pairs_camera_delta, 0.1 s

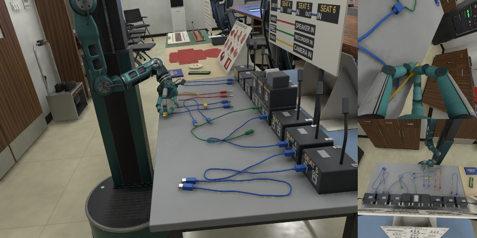R -59 -37 1213, -6 85 -52, -93 -23 -27, 5, tips 0 -14 152, 1 1 145, -14 8 152. Base. Camera 508, -10 -90 -43

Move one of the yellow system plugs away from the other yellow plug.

position x=+1 y=+8 z=+5 rotation rx=-0.1 ry=-0.1 rz=+0.0 grip=-5 thumb thumb_x=+0 thumb_y=+15 thumb_z=-8 index index_x=-4 index_y=-3 index_z=-3 middle middle_x=+19 middle_y=-11 middle_z=-12 | base forward=+0 left=+0 turn_left=+0.0
